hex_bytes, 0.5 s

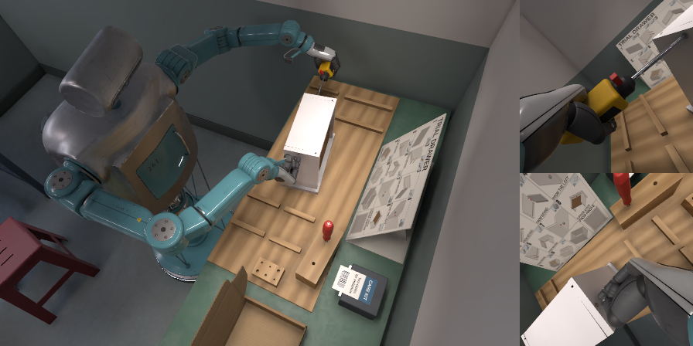R 18 951 620, 45 30 84, 19 89 -42, 0, tips 21 44 80, 17 48 125, 6 44 74. L 166 984 1022, 30 95 -11, -92 32 25, 0, tips 20 -42 120, 24 -50 114, 6 -39 101. Base. Camera 1172, -9 85 52, 99 11 0

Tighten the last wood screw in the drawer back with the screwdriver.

7CA7CE86A7FB80C804FFF80080080080080080080080080083B7EE8247F27F0819FFF800800800800800800800800800800800800
